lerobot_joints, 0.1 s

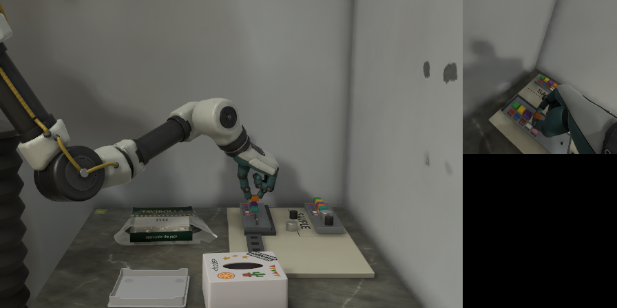R joints 23 14 89 7 -69 38, 582 -325 71, 16 26 -95, 85 -53 0, 3, tips 15 33 125, 15 60 126, 7 44 70, -10 41 63, -22 39 57. Torso joints 345. Camera -384 -1154 411, 72 67 -19, 68 -73 1
{"j1.pos": 22.5, "j2.pos": 13.7, "j3.pos": 88.9, "j4.pos": 6.7, "j5.pos": -69.3, "j6.pos": 38.0, "grip.pos": 4, "thumb_x.pos": 15.1, "thumb_y.pos": 33.4, "thumb_z.pos": 124.9, "index_x.pos": 15.5, "index_y.pos": 60.1, "index_z.pos": 125.7, "middle_x.pos": 6.7, "middle_y.pos": 43.5, "middle_z.pos": 70.4, "ring_x.pos": -10.0, "ring_y.pos": 41.1, "ring_z.pos": 62.9, "little_x.pos": -21.7, "little_y.pos": 39.3, "little_z.pos": 57.0, "t1.pos": 345.1}

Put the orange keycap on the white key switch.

{"j1.pos": 23.0, "j2.pos": 11.5, "j3.pos": 86.8, "j4.pos": 1.9, "j5.pos": -68.2, "j6.pos": 41.9, "grip.pos": 0, "thumb_x.pos": 15.1, "thumb_y.pos": 36.9, "thumb_z.pos": 124.1, "index_x.pos": 16.4, "index_y.pos": 56.4, "index_z.pos": 125.1, "middle_x.pos": 6.6, "middle_y.pos": 43.1, "middle_z.pos": 70.0, "ring_x.pos": -10.0, "ring_y.pos": 41.2, "ring_z.pos": 62.7, "little_x.pos": -21.5, "little_y.pos": 39.3, "little_z.pos": 56.9, "t1.pos": 345.1}
